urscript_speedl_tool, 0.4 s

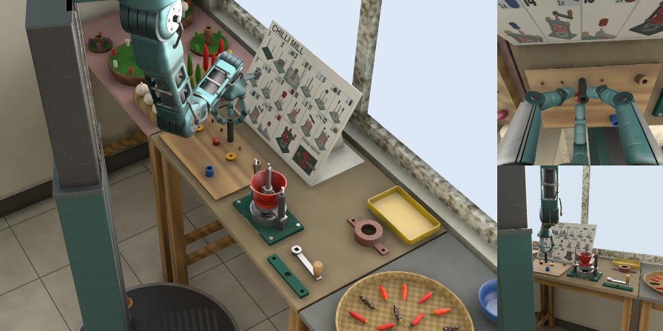R -51 1498 1814, 0 100 0, 1 0 -100, 25, tips 0 -21 152, 18 10 152, -18 10 152. Base. Camera 1590, 0 68 73, 100 0 0

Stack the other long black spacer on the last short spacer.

speedl(in_tool([0.000, 0.000, 0.006, 0.00, 0.00, 0.00]), a=5)
rq_move(231)
set_thumb([0.000, 0.012, 0.000])
set_index([-0.003, -0.003, 0.001])
set_middle([0.003, -0.003, 0.001])
set_base([0.000, 0.000, 0.000])
